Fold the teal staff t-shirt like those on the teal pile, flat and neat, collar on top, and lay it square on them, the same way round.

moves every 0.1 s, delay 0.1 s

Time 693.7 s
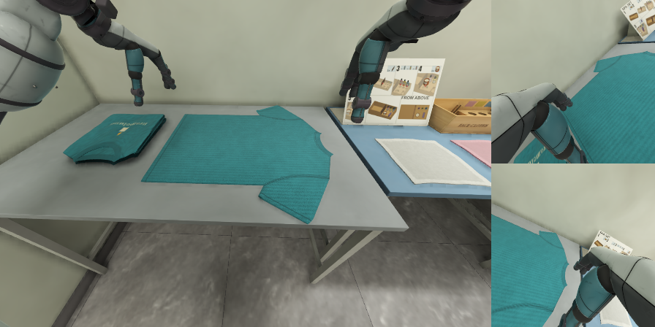C543 R559538342500600501529499596119t521486652i530630654m506630655e645517256 L431547380501600500470500405119t522514652i530370654m506370654e349559298 E517543

hold
B501502506
B502507520
B503513538
B504519554
B505523563
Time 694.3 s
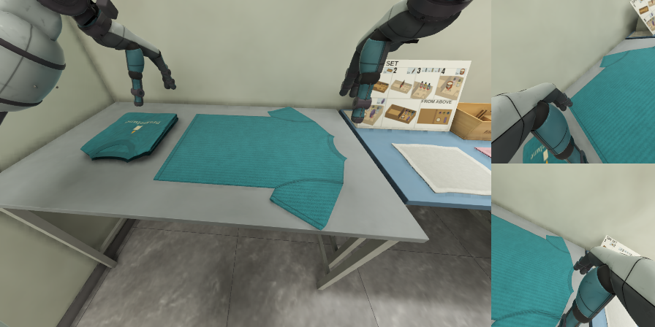C543 R559538342499600501529499596119t521486652i530630654m506630655e644517256 L431547380500600500470500405119t522514652i530370654m506370654e348559298 E517543

B505523563
B505519555
B504514540
B502507521
hold
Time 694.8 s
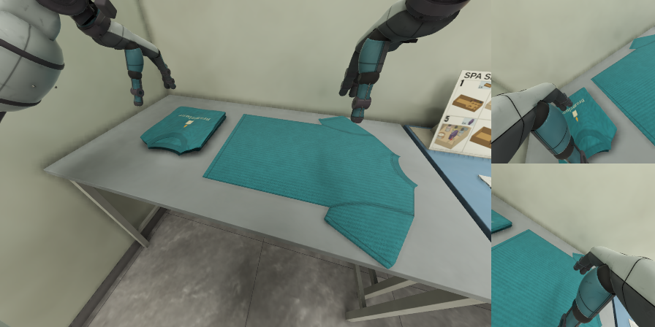C543 R559538342501600500529499596119t521486652i530630654m506630655e645517256 L431547380501600500470500405119t522514652i530370654m506370654e349559298 E517543

hold
hold
hold
hold
hold
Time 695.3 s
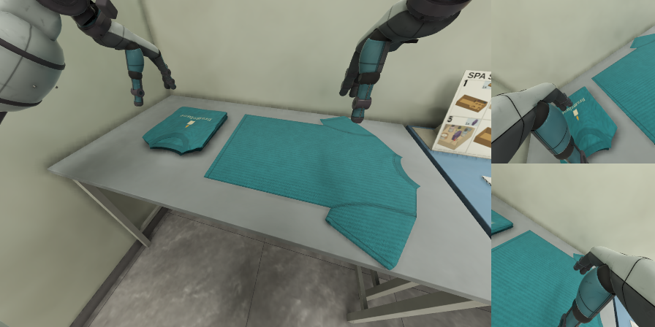C543 R559538342500600501529499596119t521486652i530630654m506630655e645517256 L431547380501600500470500405119t522514652i530370654m506370654e349559298 E517543

hold
hold
E496501
E478504
E455508
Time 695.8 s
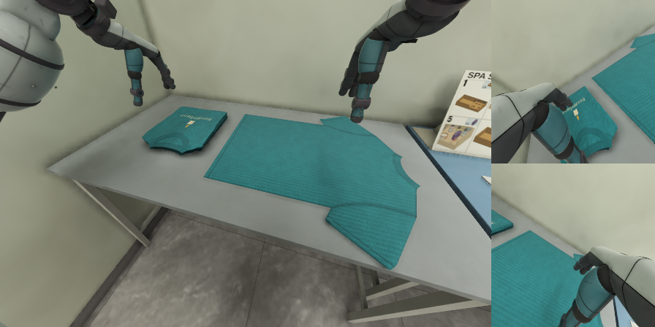C543 R557538343500600501527499596119t521486652i530630654m506630655e644517259 L429547379501600500472500404119t522514652i530370654m506370654e348559295 E516543

E439511
E444510
hold
hold
hold
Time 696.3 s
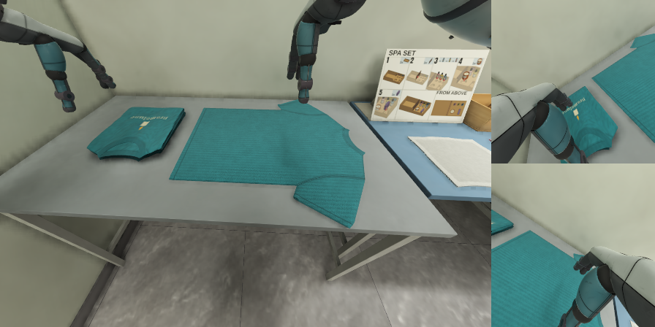C546 R528537353500600501504499600119t521486652i530630654m506630655e633516293 L396546358501600500495500400119t522514652i530370654m506370654e336558258 E503546

hold
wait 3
R503502495500497500500t500503501i500497501m500497500 L505501498500502500500t500497501i500503501m500503500
R507503491500495500500t500506501i500493501m500493500 L510502496500505500500t500494501i500507501m500507500
R510504488500493500500t500509501i500490501m500490500 L514503495500506500500t500491501i500509501m500510500
R511504488500493500500t500510500i500490500m500489500 L514503495500507500500t500490500i500510500m500511500
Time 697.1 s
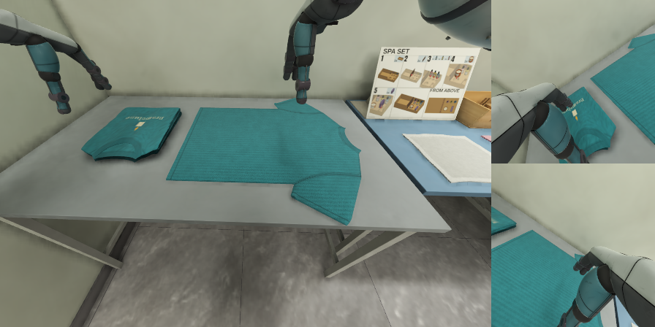C546 R529538351500600501499499600113t522491653i530623655m506625654e637518290 L397546357501600500492500400113t522509653i530376655m506375654e337559257 E502546

R510505487500492500500t500510500i500491500m500490500 L514504495500507500500t500490500i500509500m500511500
R511506486500492500500t500511500i500491500m500490500 L515504495500507500500t499489500i500510500m500510500
R511506485499491501500t500511500i500490500m500490500 L517505494500508500500t500489500i500510500m500510500
R513506484499490501500t500511500i500490500m500489500 L518505493500509500500t500489500i500510500m500510500
R514508483500489500500t500511500i500490500m500489500 L519506493500510500500t500489500i500510500m500511500
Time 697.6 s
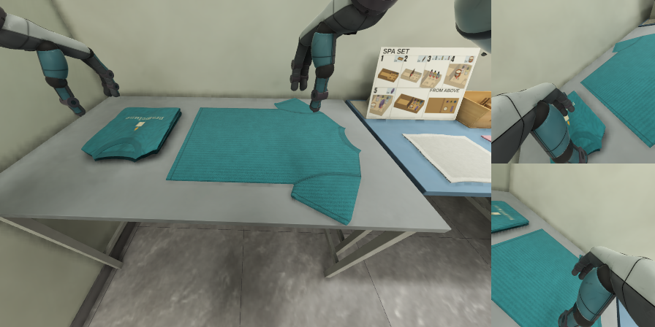C546 R535540344500600501484499599079t522508653i530607655m506608654e645523281 L405549354500600500479500402079t521492653i530393655m506392654e337560258 E502546

R514509482500488500500t500511500i500490500m500489500 L520507493499511500500t500489500i500511500m500511500
R515510481499487500500t500501500i500499500m500499500 L521508493499512499500t500499500i500501500m500501500
R516511480499486501500t500512499i500492499m500496499e521510468 L522508492500513499500t501488499i500508499m500504499
R516512479499484501500t500499500i500497500m500497500e523510464 L523510491500514500500t500501500i500503500m500503500
R517512478500483500500t500502500i500497500m500496500 L524510491500514500500t500498500i500503500m500504500
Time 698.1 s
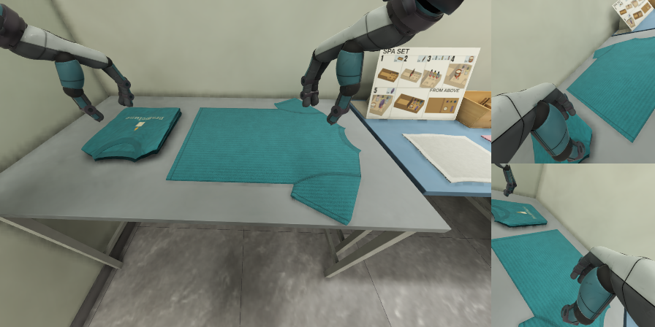C546 R543545334500600501462499592054t522522653i530595655m506597654e656528266 L416552350500600500459500409054t522478653i530405654m506403654e339564260 E502546

R517515479500483500500t500506500i500495500m500498500 L524512492499515500500t500494500i500505500m500502500
R517517479499483501500t501519497i500488498m500495499 L523513492499516500500t501481497i500512498m500505499
R516518480499482501500t500499500i500500499m499500500 L522514492500516500500t500501500i500499500m499500500
R516518479499481500500i500505501m500501501 L522515491500516499500t499507501m500499501
R515519480499481500500t499490501i500507501m500502501 L521516492500517499500m500498501
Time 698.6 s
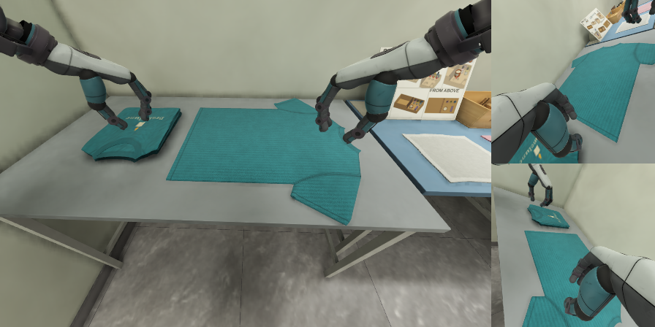C546 R551554324500600501435499576043t522528652i530589654m506593654e664534248 L428559345500600500435500424043t522472652i530410654m506407654e342570263 E502546

R514520481499481501500 L520517493499517500500
R513521483499481501500 L519518493499517500500
R512521484499481500500 L518518494499517500500
R511521486500481500500 L516518494500517500500
R509521487500482500500 L513518495500516500500
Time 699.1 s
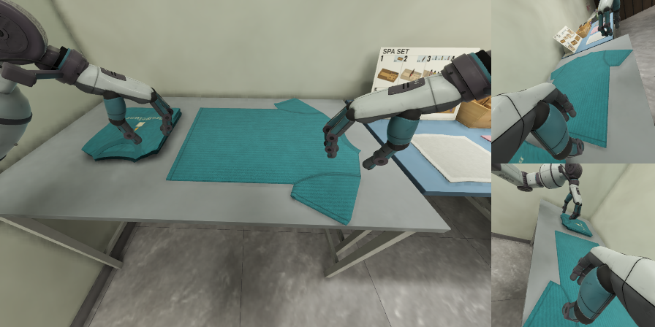C546 R558564314500600501413500549052t521522653i530594655m506595655e668538235 L438568342500600500415500447052t521478653i530406655m506406655e346577267 E502546

R508521488499483500500 L512518495500515500500
R507521489499483500500 L511518496499515500500
R506521491499484500500 L509518496499514500500
R505520493499485500500 L508517497500513500500
R504518494500486500500 L506516497500512500500
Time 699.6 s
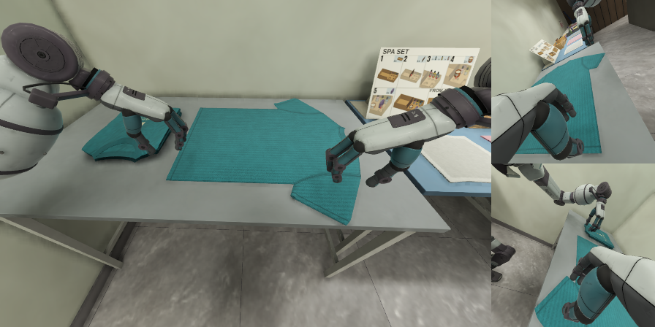C546 R562575309500600500402500521052t521522653i530594655m506595655e669540231 L444577339500600500404500471052t521478653i530406655m506406655e350583269 E502546

R503517494500487500500 L505515498500511500500
R503516495500489499500 L505514498500511500500
R502515496499490499500e500501504 L504513498500510500500
R502514497499490500500 L503512499499508500500
R501513497500491500500 L502511499499507500500
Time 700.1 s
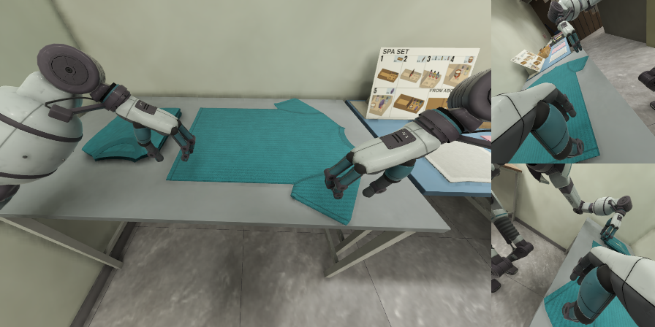C546 R563584306500600500400500500052t521522653i530594655m506595655e669542232 L446585338500600500400500490052t521478653i530406655m506406655e352587270 E502546

R501512497500492500500 L502510499500507500500
R501510498500493500500 L502509499500507500500
R501510499500493500500 L501509499500506500500
R500510499500494500500 L500508500500506500500
R500506499500496500500 L500505500
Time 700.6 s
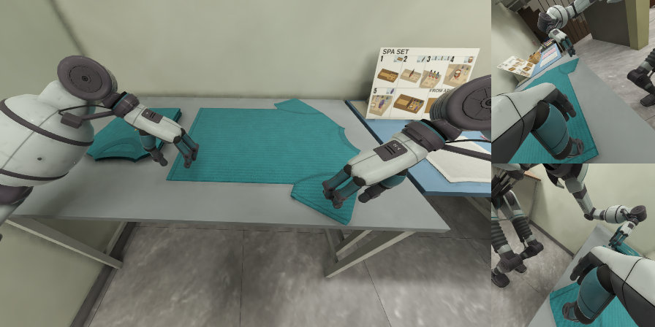C546 R564589305500600500401500487052t521522653i530594655m506595655e668543234 L447589338500600500400500501052t521478653i530406655m506406655e354589271 E502546

hold
hold
hold
hold
Le492487499
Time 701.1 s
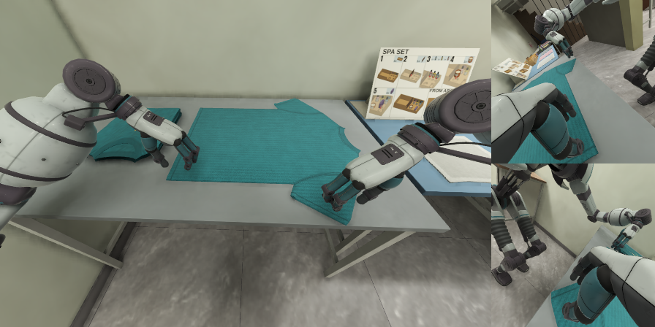C546 R564590305500600500401500483052t521522653i530594655m506595655e668544235 L447590338500600500400500504052t521478653i530406655m506406655e354589271 E502546

Le484475497
Le482469496
Le484470495
Le485470495
Le487472496
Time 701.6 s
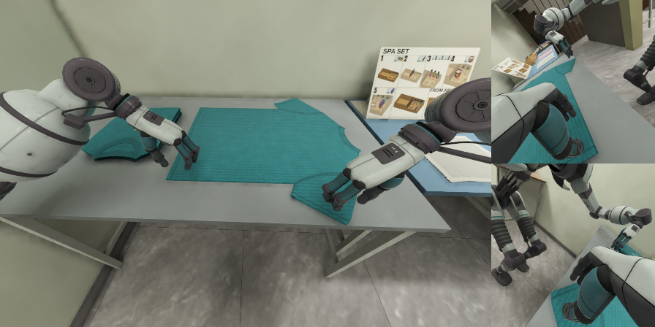C546 R564590305500600500401500484052t521522653i530594655m506595655e668544235 L447590338500600500400500504052t521478653i530406655m506406655e348578270 E502546

Le489473497
Le490474496
L499500500e491475496
Le492478496
Le493478497
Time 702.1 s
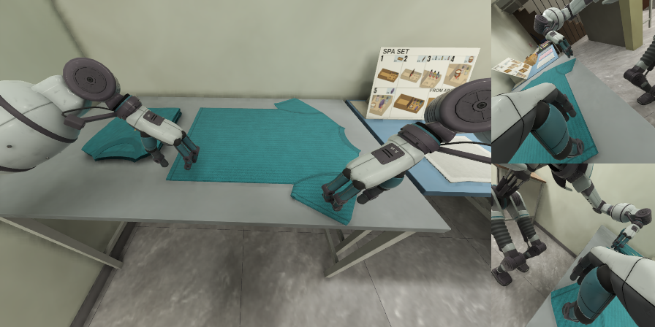C546 R564590305500600500401500484052t521522653i530594655m506595655e668544235 L447590338500600500400500505052t521478653i530406655m506406655e343564268 E502546

Le494478498
L500500500e495479498
Le496481498
Le496480498
Le496480498
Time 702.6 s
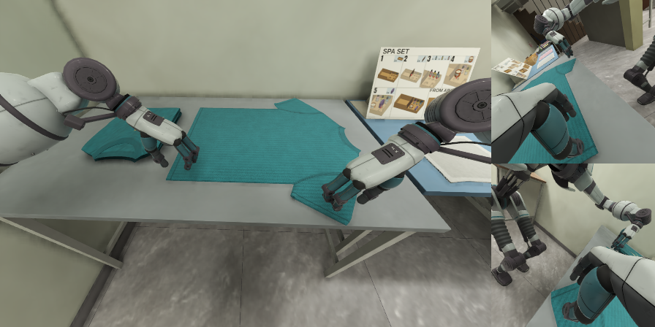C546 R564590305500600500401500484052t521522653i530594655m506595655e668544235 L447590338500600500400500505052t521478653i530406655m506406655e340552267 E502546

Le497481499
R500500500 Le497482498
Le499482500
Le498482498
Le498484498
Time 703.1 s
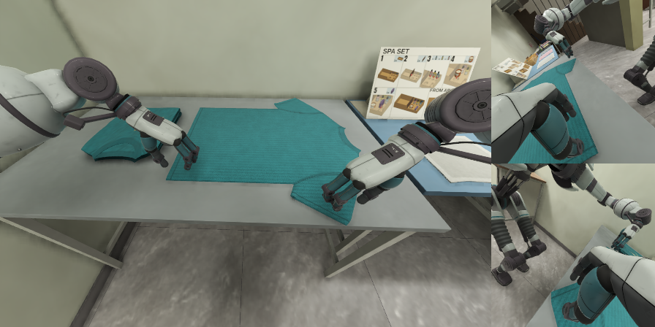C546 R564590305500600500401500484052t521522653i530594655m506595655e668544235 L447590338500600500400500505052t521478653i530406655m506406655e339544267 E502546

hold
hold
hold
hold
R500501500 L500501500
R500503500 L500503500
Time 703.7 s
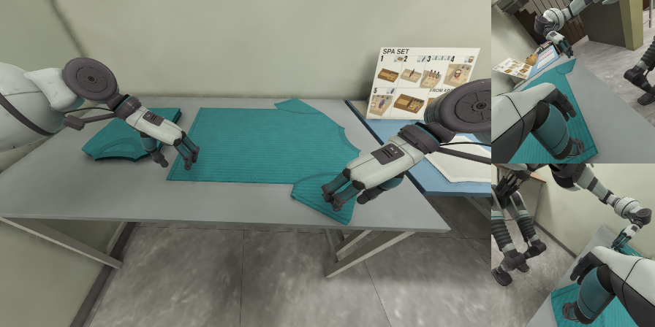C546 R564590305500600500401500484052t521522653i530594655m506595655e668544235 L447590338500600500400500505052t521478653i530406655m506406655e338540266 E502546

R500505500 L500506500
R500506501 L500507500e499498499
R500506501 L499506500
R500506500 L499505500
R500506500 L500506500
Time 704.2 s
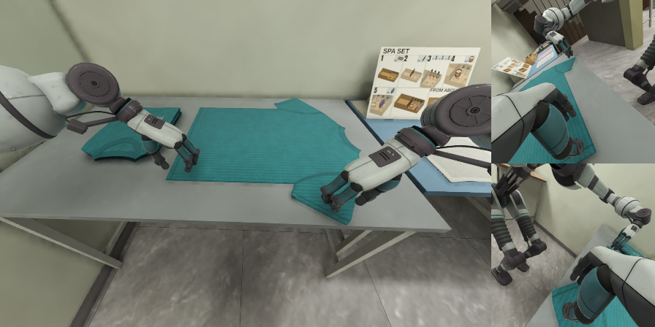C546 R564592305500600500401500484052t521522653i530594655m506595655e668544235 L447593337500600500400500505052t521478653i530406655m506406655e338539266 E502546

R500506500 L500506500
R500506501499500499500 L500506500
R500506501 L499506500499499499500
R500506501 L499506500
R500506501 L500506500500500500500
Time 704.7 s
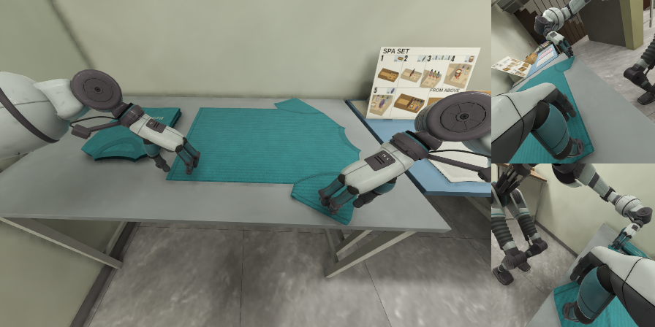C546 R564596305501600499401500484052t521522653i530594655m506595655e668545235 L446596337501600499400501504052t521478653i530406655m506406655e338541266 E502546

R500506500 L500506500
R500506500 L500506500
R500505500 L500505500
R500504501 L500504500
R500504500 L500504500
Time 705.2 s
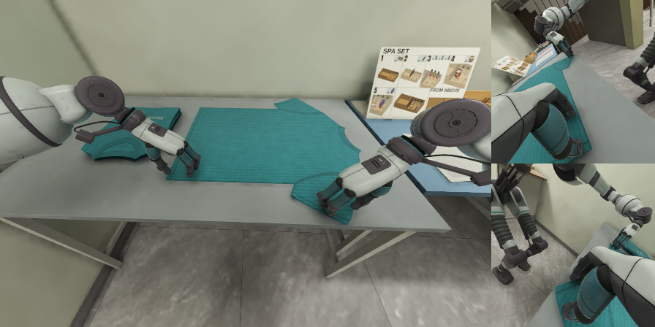C546 R564599305501600499401500484052t521522653i530594655m506595655e668546236 L447599338500600500400500504052t521478653i530406655m506406655e338541266 E502546

R500504500 L500504500
R500503500e501497499 L500503500
R500503500 L500503500
R500503500 L500504500
R500504500 L500504500
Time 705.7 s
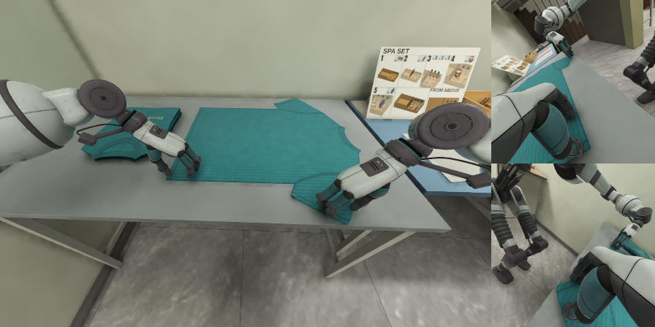C546 R564600305501600499401500483052t521522653i530594655m506595655e668546236 L447601338500600500400500504052t521478653i530406655m506406655e338542266 E502546

R500504500 L500503500
R500504500 L500503500
R500504500 L500504500
R500500500 L500500500
hold
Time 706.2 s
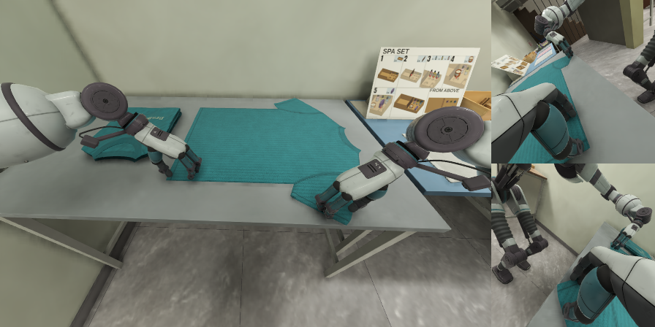C546 R563602306500600500401500484052t521522653i530594654m506594654e668546236 L447602338500600500400500504052t521478653i530406655m506406655e338542266 E502546

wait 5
R500501500 L500501500t501500499
R500502500 L500502500
hold
L500502500
R500502500
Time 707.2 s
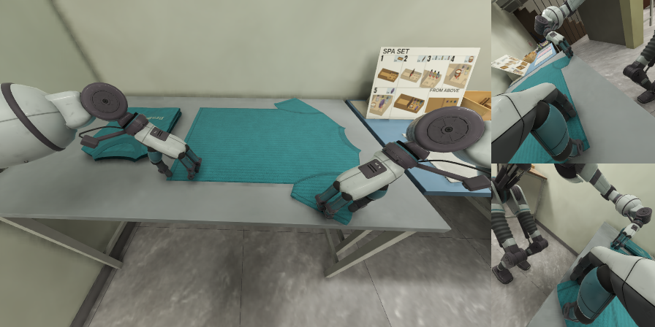C546 R563602306500600500401500484052t521522653i530594654m506594654e668546236 L447602338500600500400500504052t521478652i530406655m506406655e338543266 E502546

R500503500 L500503500
Lt501500501
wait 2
Rt500501500 Lm500501500
Rt500504500i500496500m500497500 L501503500t500497500i500504500m500504500
Rt500505500i500495500m500495500 L502503500t500495500i500505500m500505500
R501503500i500495500 L503503500i500505500m500505500
Rt500504500i500495500m500496500 L503503500t500495500i500505500m500505500
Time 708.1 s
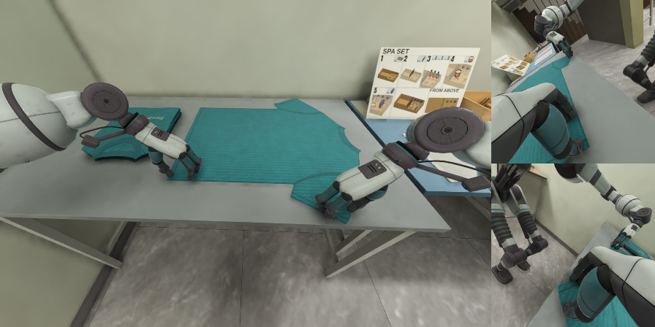C546 R563602306500600500401500484044t521526653i530590654m506590654e668546236 L447602338500600500400500504046t521476653i530410655m506409655e338543266 E502546

Ri500495500m500496500 L503503500t500496500i500505500m500505500
Rt500503500i500495500m500496501 L503503500t500495500i500505500m500505500
Rt500504500i500495500m500497501 L504503500t500495500i500505500m500505500
Rt500504500i500495500m500496501 L504503500t501495500i500506500m500506500
Rt500504500i500495500m500496500 L504503500t501495500i500506500m500506500
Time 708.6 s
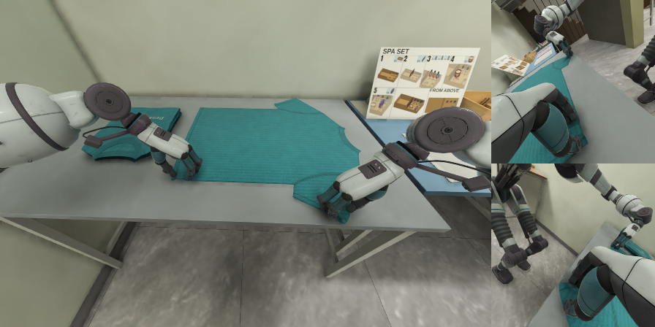C546 R563602306500600500401500483033t521530653i530582655m506584654e668546236 L449602338500600500400500504033t521471653i529418655m506417655e339543268 E502546

Rt500504500i500495500m500496500 L503503500t501494500i500506500m500506500
Rt500505500i500495500m500496500 L503503501t500494500i500506500m500506500
Rt500505500i500495500m500496501 L503503501t500494500i500506500m500506500
Rt500505500i500495500m500496501 L504503501t500494500i500506500m500506500
Rt500506500i500495500m500496500 L504504500t500494500i500506500m500506500
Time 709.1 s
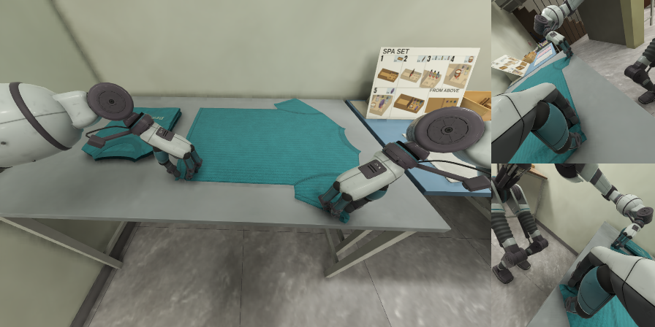C546 R564602306501600500401501484022t521534653i530575655m506578654e668546236 L450602338500600500400500504019t521465654i529427655m506425655e340543269 E502546

Rt500505500i500495500m500495500 L503503500t500493499i500507499m500506499
Rt500506500i500494500m500496500 Lt501493499i500507499m500507499
Rt501507500i500494500m500496501 Lt501493500i500506500m500506500
Rt500507499i500494499m500495500 Lt501499500i500505500m500506500
Rt500508499i500493499m500495500 L500504501i500506499m500507499
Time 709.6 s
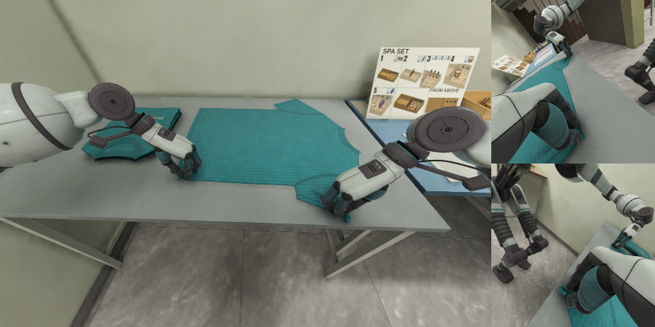C546 R564602306501600500401501483008t521541654i530567655m506572655e668546236 L451602337500600500400500504005t521459654i530434656m506432656e340543269 E502546

Rt500507499m500495500 Lt501489497i500509497m500505497
Rm500495500 Lt503475492i499516493m501508495
Rt500502499m500495500 L499503501t504463486i499523489m501511493
Ri500498499m500495500 Lt505463484i499524488m501511494
Rt501510497i500494498m500498499 L500503501
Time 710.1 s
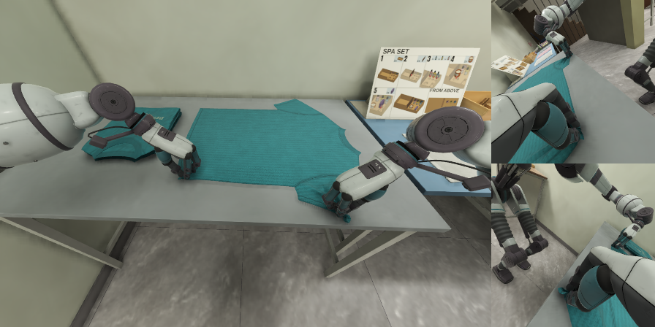C546 R563602306501600500401500483001t521542654i530563655m506564655e668546236 L451602337500600500400500504000t520456653i529437655m505438653e340543269 E502546

R501503501t502524492i499486494m501495496 Lt506464485
Rt504536486i499478490m501491495 Li499525488
Rt504538484i499476488m501489494
Lt505464485m502510495
Ri500475488 Li498525488
R500502500
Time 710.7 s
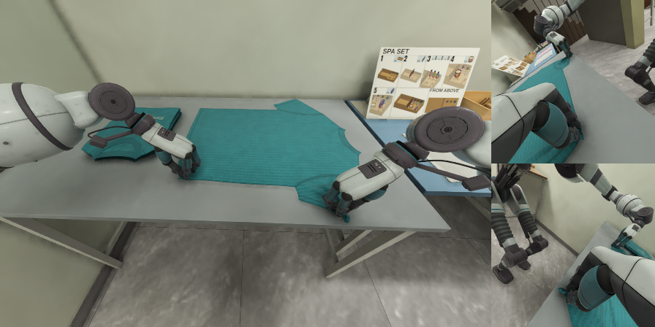C546 R564602306501600500401501483000t521544654i529564655m506564654e668546236 L451602338500600500400500504000t521456653i530437655m506438654e340543269 E502546

hold
Rt505537484
hold
R500501500 L500503500
R500495501 L500500500499499500500t505464484
R500489501499501501500 L500497501498499500500
R500484502499502501500 L499495502497499500500
R501483503498502500500 L499493502
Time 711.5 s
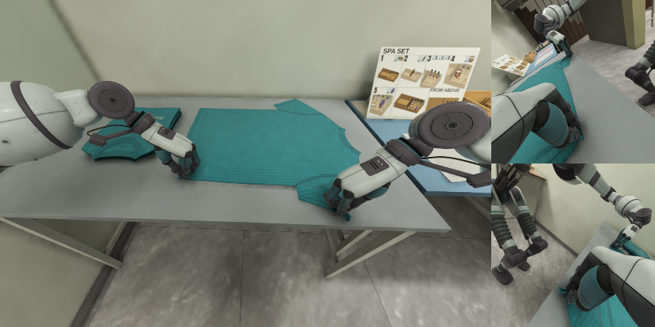C546 R563599306500600499401500484000t521545654i529564655m506564654e668546236 L451601337500600498400500503000t520455653i530437655m507438654e340543269 E502546

R501482505498502500500 L500492502498500500500
R500481506498502500500i499474488 L500491503497500500500
R500479508498502500500 L500490505497499500500
R500478510497502500500 L500489506497499500500
R500477513497503500500t505538484 L500489506497499500500
